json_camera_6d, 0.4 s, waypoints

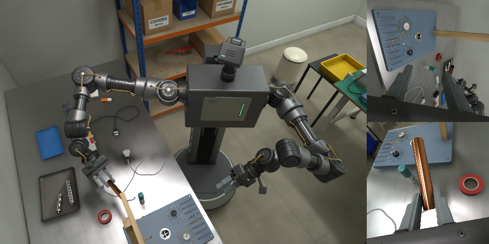R -328 270 1158, 56 79 25, -71 61 -36, 21. L 158 264 1032, -76 58 28, -59 -45 -67, 50. Base. Camera 1244, 5 -60 -80
{"right": {"position": [-0.328, 0.270, 1.158], "rotation": [0.440, -0.022, -0.898, -0.706, 0.610, -0.360], "gripper": 0.021}, "left": {"position": [0.158, 0.264, 1.032], "rotation": [0.261, 0.679, -0.686, -0.590, -0.450, -0.670], "gripper": 0.050}, "base": [0.000, 0.000, 0.000]}

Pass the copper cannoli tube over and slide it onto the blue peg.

{"right": {"position": [-0.173, 0.281, 1.133], "rotation": [0.399, -0.136, -0.907, -0.586, 0.723, -0.366], "gripper": 0.000}, "left": {"position": [0.087, 0.263, 1.035], "rotation": [0.272, 0.714, -0.645, -0.574, -0.418, -0.704], "gripper": 0.050}, "base": [0.000, 0.000, 0.000]}
